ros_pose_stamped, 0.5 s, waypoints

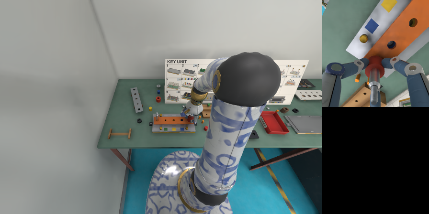R 412 -27 72, -1 0 -100, 99 17 -1, 26, tips 0 -21 146, 18 11 146, -18 10 146. Base. Camera 15 151 687, 61 0 -79, 0 -100 0
pose: {position: {x: 0.4119, y: -0.0273, z: 0.0720}, orientation: {x: -0.645, y: -0.764, z: 0.004, w: 0.003}}
gripper: {position: 0.0259}
thumb: {thumb_x: 0.0000, thumb_y: -0.0212, thumb_z: 0.1460}
index: {index_x: 0.0181, index_y: 0.0107, index_z: 0.1456}
middle: {middle_x: -0.0178, middle_y: 0.0102, middle_z: 0.1461}
base: {forward: 0.0000, left: 0.0000, turn_left: 0.000}

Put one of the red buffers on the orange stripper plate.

pose: {position: {x: 0.4117, y: -0.0273, z: 0.0717}, orientation: {x: -0.645, y: -0.764, z: 0.004, w: 0.002}}
gripper: {position: 0.0295}
thumb: {thumb_x: 0.0000, thumb_y: -0.0232, thumb_z: 0.1463}
index: {index_x: 0.0200, index_y: 0.0121, index_z: 0.1459}
middle: {middle_x: -0.0195, middle_y: 0.0117, middle_z: 0.1464}
base: {forward: 0.0000, left: -0.0001, turn_left: 0.000}
